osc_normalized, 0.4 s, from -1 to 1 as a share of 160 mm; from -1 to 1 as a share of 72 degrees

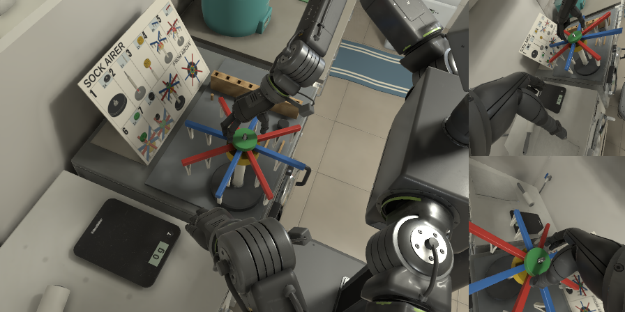R 412 20 262, 0 0 -100, 77 64 0, 65, tips 13 0 105, 20 78 106, 5 78 105, -8 34 55, -18 33 50. L 337 306 343, -7 5 -100, -82 57 8, 81, tips 13 10 103, 18 -89 104, 3 -90 105, -11 -90 102, -24 -88 86. Base. Camera 264 512 939, 18 -52 -83, -91 -42 7

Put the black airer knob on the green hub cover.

[-0.159, -0.451, 0.013, -0.008, 0.006, 0.184, -0.24, -0.005, 0.029, 0.000, 0.000, -0.019, 0.000, 0.000, -0.023, 0.000, 0.000, 0.000, 0.000, 0.000, 0.000, 0.000, -0.002, 0.001, 0.000, 0.000, 0.000, 0.000, -1.00, 0.000, 0.000, 0.000, 0.000, 0.000, 0.000, 0.000, 0.000, 0.000, 0.000, 0.000, 0.000, 0.000, 0.000, 0.000, 0.000, 0.000, 0.000]
